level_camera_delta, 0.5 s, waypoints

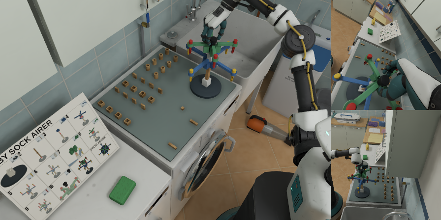R 204 740 963, 0 100 1, -86 0 -50, 41, tips 15 18 124, 24 75 126, 6 75 125, -10 40 66, -22 40 58. Base. Camera 1901, 0 79 62, 100 0 0

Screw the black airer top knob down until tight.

R499500500500500500472t500508500i500487500m500489500r500500499l501500501 B500500500
